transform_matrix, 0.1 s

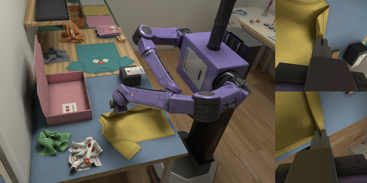R 295 11 39, -1 -49 -87, -2 -87 49, 4. L 538 36 88, -1 -49 -87, -2 -87 49, 3. Base. Camera 750 825 896, -28 -71 -64, -95 31 7
right matrix: 1.000 -0.019 -0.015 0.295 -0.024 -0.869 -0.493 0.011 -0.004 0.494 -0.870 0.039; gripper: 0.004
left matrix: 1.000 -0.017 -0.006 0.538 -0.017 -0.870 -0.493 0.036 0.003 0.493 -0.870 0.088; gripper: 0.003
base: 0.000 0.000 0.000

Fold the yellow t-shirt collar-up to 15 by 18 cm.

right matrix: 1.000 -0.022 -0.010 0.296 -0.024 -0.819 -0.573 0.018 0.005 0.573 -0.819 0.036; gripper: 0.002
left matrix: 1.000 -0.016 -0.007 0.538 -0.017 -0.822 -0.569 0.065 0.003 0.569 -0.822 0.074; gripper: 0.005
